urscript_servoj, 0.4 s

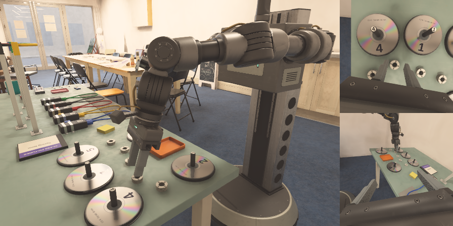R joints 34 58 -12 123 -58 8 -129, 510 -242 192, 45 82 -35, 86 -29 43, 110. L joints 94 11 -109 35 -66 10 -62, 766 250 44, 30 -1 -95, -1 -100 1, 42. Torso joints 592. Camera 906 703 354, -45 -83 -33, -88 48 -1
servoj([0.6007, 1.0192, -0.2161, 2.1526, -1.0079, 0.1458, -2.2559]) # right
rq_move(0) # right
servoj([1.6393, 0.1851, -1.9107, 0.6028, -1.1484, 0.1771, -1.0848]) # left
rq_move(159) # left
set_torso([0.592])

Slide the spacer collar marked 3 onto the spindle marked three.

servoj([1.6276, 0.1800, -1.9168, 0.5885, -1.1359, 0.1778, -1.0888]) # left
